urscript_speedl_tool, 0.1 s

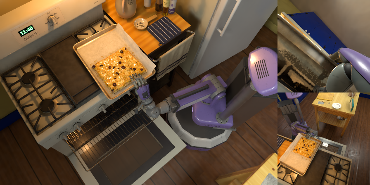R -34 1150 620, -56 -3 83, 1 -100 -3, 47, tips 15 17 122, 21 78 123, 4 78 123, -12 78 119, -28 80 107. Camera 2111, 0 91 42, 100 0 0

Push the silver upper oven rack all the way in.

speedl(in_tool([0.034, 0.004, -0.129, 0.00, 0.00, 0.00]), a=5)
rq_move(127)
set_thumb([0.000, 0.000, 0.000])
set_index([0.000, 0.000, 0.000])
set_middle([0.000, 0.000, 0.000])
set_ring([0.000, 0.000, 0.000])
set_little([0.000, 0.000, 0.000])
